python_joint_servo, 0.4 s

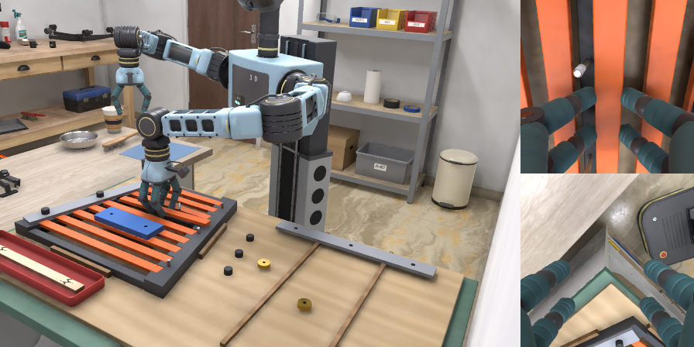R joints 111 64 -92 118 -74 100 75, 400 -241 198, 0 0 -100, -94 34 0, 60, tips 19 -38 131, 19 38 131, -19 37 131, -19 -38 131. L joints 93 41 -99 96 -89 84 80, 490 170 49, -1 3 -100, 91 42 0, 16, tips 18 17 130, 19 -15 130, -19 -15 131, -19 17 131. Torso joints 658. Base. Camera 914 1172 587, -54 -75 -38, -82 57 4
right.servo_j([1.945, 1.121, -1.614, 2.067, -1.288, 1.746, 1.314])
right.gripper.move(0.060)
right.move_thumb(0.019, -0.038, 0.131)
right.move_index(0.019, 0.038, 0.131)
right.move_middle(-0.019, 0.037, 0.131)
right.move_ring(-0.019, -0.038, 0.131)
left.servo_j([1.618, 0.715, -1.736, 1.683, -1.559, 1.464, 1.398])
left.gripper.move(0.016)
left.move_thumb(0.018, 0.017, 0.130)
left.move_index(0.019, -0.015, 0.130)
left.move_middle(-0.019, -0.015, 0.131)
left.move_ring(-0.019, 0.017, 0.131)
torso.move(0.658)
base.move(0.000, 0.000, 0.000)

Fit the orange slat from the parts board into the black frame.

right.move_index(0.019, 0.038, 0.132)
right.move_middle(-0.019, 0.038, 0.131)
left.servo_j([1.613, 0.687, -1.734, 1.659, -1.558, 1.463, 1.404])
left.gripper.move(0.001)
left.move_thumb(0.018, 0.000, 0.123)
left.move_index(0.019, 0.012, 0.116)
left.move_middle(-0.019, 0.012, 0.116)
left.move_ring(-0.019, -0.012, 0.116)
